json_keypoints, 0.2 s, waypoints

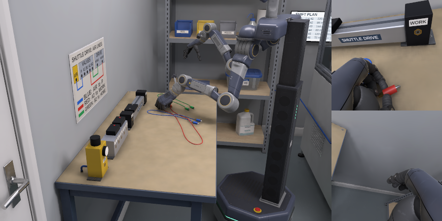R 545 -62 227, 0 0 -100, 100 0 0, 96, tips 15 -12 123, 21 106 124, 4 106 125, -13 107 122, -28 104 102. L 525 336 -4, 25 -27 -93, -64 -77 5, 0, tips 17 -36 105, 18 -58 107, 6 -43 68, -10 -40 61, -20 -39 55. Base. Camera -454 1845 725, 50 -78 -38, -84 -54 0
{"right": {"points": [545.0, -61.8, 346.6, 486.7, -62.1, 226.8, 602.7, -62.2, 226.5], "thumb": [14.9, -12.0, 123.1], "index": [21.1, 105.6, 124.2], "middle": [3.9, 106.3, 125.3], "ring": [-12.6, 106.7, 121.6], "little": [-28.2, 104.3, 102.2]}, "left": {"points": [494.4, 368.1, 108.0, 518.2, 328.3, -3.1, 530.9, 343.7, -4.1], "thumb": [17.1, -35.9, 105.3], "index": [18.3, -58.3, 107.4], "middle": [6.5, -43.2, 68.2], "ring": [-9.5, -39.8, 60.6], "little": [-20.5, -39.0, 54.6]}, "base": [0.0, 0.0, 0.000]}

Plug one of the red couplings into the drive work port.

{"right": {"points": [545.1, -61.6, 346.5, 486.8, -62.0, 226.7, 602.8, -62.1, 226.4]}, "left": {"points": [494.6, 368.4, 107.7, 518.4, 328.6, -3.4, 531.1, 344.0, -4.4], "thumb": [18.2, -41.4, 102.3], "index": [19.8, -52.3, 103.8], "middle": [6.4, -43.2, 67.1], "ring": [-9.7, -39.9, 59.5], "little": [-19.9, -38.9, 54.6]}, "base": [0.1, 0.0, 0.000]}
